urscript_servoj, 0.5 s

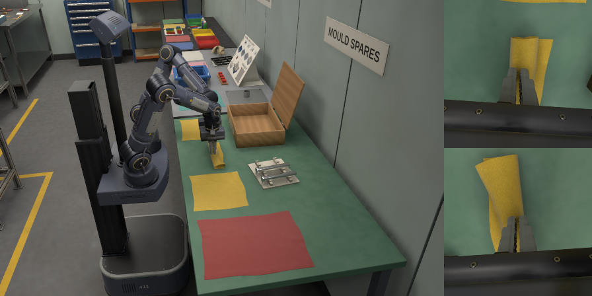R joints -26 28 0 107 -22 56 -53, 401 -73 46, 0 0 -100, -100 -5 0, 4. L joints -18 31 15 106 -29 59 -37, 398 46 44, 0 0 -100, 100 5 0, 5. Torso joints 407. Base. Camera 314 -1564 948, 8 86 -51, 99 -10 -2
servoj([-0.4497, 0.4820, 0.0075, 1.8692, -0.3832, 0.9852, -0.9209]) # right
rq_move(245) # right
servoj([-0.3071, 0.5379, 0.2662, 1.8466, -0.5091, 1.0257, -0.6523]) # left
rq_move(245) # left
set_torso([0.407])
set_base([0.000, 0.000, 0.0000])

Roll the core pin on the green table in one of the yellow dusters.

servoj([-0.4386, 0.5131, 0.0022, 1.8708, -0.3920, 0.9513, -0.9204]) # right
rq_move(239) # right
servoj([-0.3002, 0.5688, 0.2548, 1.8450, -0.5250, 0.9960, -0.6510]) # left
rq_move(238) # left
